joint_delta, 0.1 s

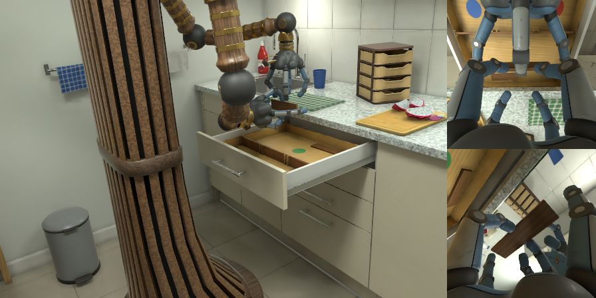R joints -89 -13 23 79 -95 -66 116, 540 20 985, 100 1 0, 0 0 100, 40, tips 0 -31 162, 116 0 177, 0 29 162, -115 0 177. L joints 35 38 -89 101 38 -100 16, 559 20 1034, 0 0 -100, -71 71 0, 80, tips 0 49 179, 50 0 179, 0 -50 179, -50 0 179. Torso joints 654. Base. Camera -485 -1205 1413, 47 81 -35, 85 -53 -8

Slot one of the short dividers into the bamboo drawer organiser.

R500500500500500500500485t500504498i500500500m500494497r500500500 L513489487513491498505496t500497500i498500500m500503500r502500500 B500500500
